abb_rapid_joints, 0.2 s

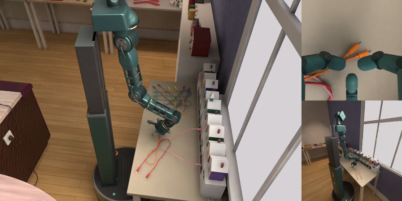R joints 27 3 71 -12 -108 -77, 269 -47 55, -9 55 -83, 80 54 28, 21, tips 0 -19 136, 16 9 136, -16 9 136. Torso joints 843. Base. Camera 105 -1119 1309, 7 74 -67, 100 -8 2
MoveAbsJ [27.4,3.4,71.3,-11.9,-108.2,-76.7], vmax, fine, tool0;
g_MoveTo 21.2;
Set_thumb [0.0,-19.1,136.4];
Set_index [16.2,9.4,136.3];
Set_middle [-16.3,9.4,136.4];
Set_torso [843.4];
Set_base [0.0,0.0,0.0];

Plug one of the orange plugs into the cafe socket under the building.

MoveAbsJ [24.9,2.8,69.6,-10.7,-106.4,-74.3], vmax, fine, tool0;
Set_index [15.6,9.4,136.3];
Set_middle [-16.5,9.7,136.5];
Set_base [0.1,0.0,0.0];
